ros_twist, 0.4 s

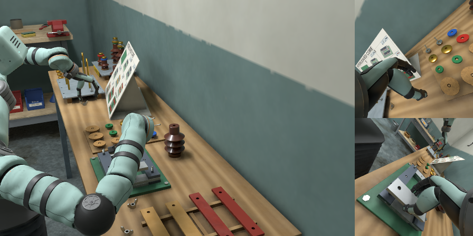R 481 -134 882, 0 2 -100, -1 100 2, 34, tips 13 15 104, 18 61 105, 3 62 105. L 453 364 951, 0 0 -100, -97 -25 0, 53, tips 13 -7 104, 17 -72 105, 3 -72 105. Base. Camera 250 -1147 1493, 34 85 -40, 93 -37 -2

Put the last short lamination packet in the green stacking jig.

right_twist: {linear: {x: -0.004, y: 0.002, z: -0.008}, angular: {x: 0.00, y: -0.03, z: -0.03}}
right_gripper: {position: 0.019}
right_thumb: {thumb_x: 0.000, thumb_y: 0.000, thumb_z: 0.000}
right_index: {index_x: 0.000, index_y: 0.000, index_z: 0.000}
right_middle: {middle_x: 0.000, middle_y: 0.000, middle_z: 0.000}
left_twist: {linear: {x: 0.000, y: 0.000, z: 0.000}, angular: {x: 0.00, y: 0.00, z: 0.00}}
left_gripper: {position: 0.053}
left_thumb: {thumb_x: 0.000, thumb_y: 0.000, thumb_z: 0.000}
left_index: {index_x: 0.000, index_y: 0.000, index_z: 0.000}
left_middle: {middle_x: 0.000, middle_y: 0.000, middle_z: 0.000}
cmd_vel: {linear: {x: 0.000, y: 0.000}, angular: {z: 0.000}}
